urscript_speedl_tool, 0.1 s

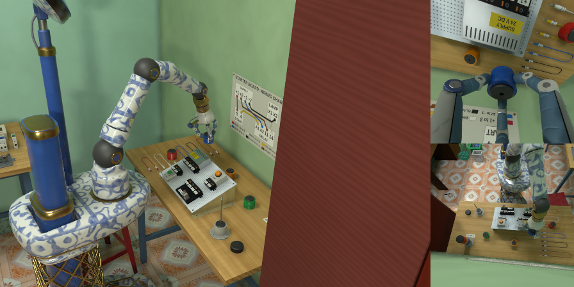R 6 888 1730, 20 97 17, -28 -11 96, 45, tips 0 -31 146, 27 15 146, -26 15 146. Base. Camera 1862, 2 47 88, 100 -4 0

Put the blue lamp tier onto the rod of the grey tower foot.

speedl(in_tool([0.004, -0.226, -0.080, 0.10, -0.03, 0.36]), a=5)
rq_move(201)
set_thumb([0.000, 0.000, 0.000])
set_index([0.000, 0.000, 0.000])
set_middle([0.000, 0.000, 0.000])
set_base([0.000, 0.000, 0.00])
